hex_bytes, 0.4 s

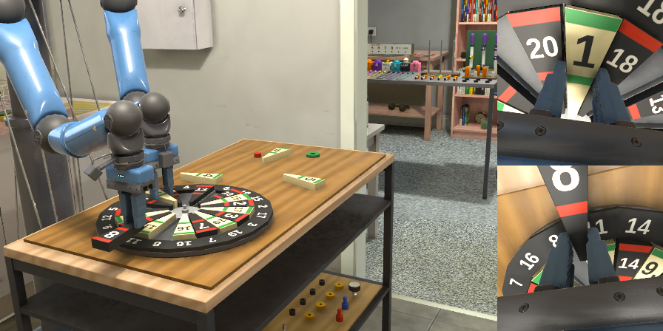R -267 482 1228, 0 100 0, -85 0 53, 20. L -247 511 1488, 0 100 0, 76 0 65, 32. Base. Camera 569, -1 29 96, 100 5 0

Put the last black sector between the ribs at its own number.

800800800800800800DB37FC80081A8008008007F3800800800
